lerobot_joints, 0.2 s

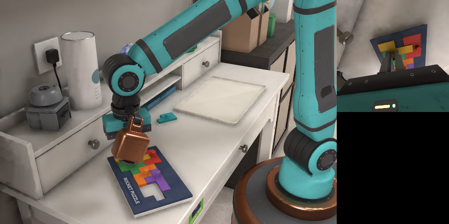R joints -50 7 111 0 62 -90, 464 475 40, 0 0 -100, -65 -76 0, 11. Camera 18 1093 558, 42 -78 -46, -89 -46 -1
{"j1.pos": -49.7, "j2.pos": 6.8, "j3.pos": 111.4, "j4.pos": -0.3, "j5.pos": 61.7, "j6.pos": -89.7, "grip.pos": 10}

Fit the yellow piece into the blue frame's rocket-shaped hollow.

{"j1.pos": -49.7, "j2.pos": 6.9, "j3.pos": 111.5, "j4.pos": -0.3, "j5.pos": 61.4, "j6.pos": -89.7, "grip.pos": 0}
